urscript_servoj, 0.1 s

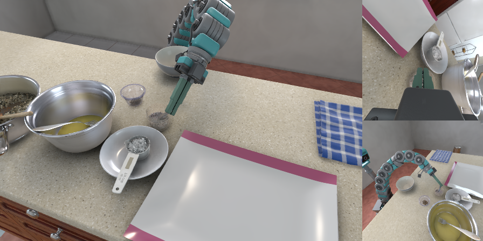R joints 2 4 -9 12 -18 26 -11, 637 -27 976, 62 -50 -61, 4 -75 66, 2. Torso joints 204. Camera 1117 -28 1402, -72 4 -70, 6 100 -1
servoj([0.0304, 0.0690, -0.1639, 0.2173, -0.3135, 0.4607, -0.1934])
rq_move(250)
set_torso([0.204])

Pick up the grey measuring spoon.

servoj([0.0290, 0.0654, -0.1589, 0.2204, -0.3069, 0.4555, -0.1816])
rq_move(255)
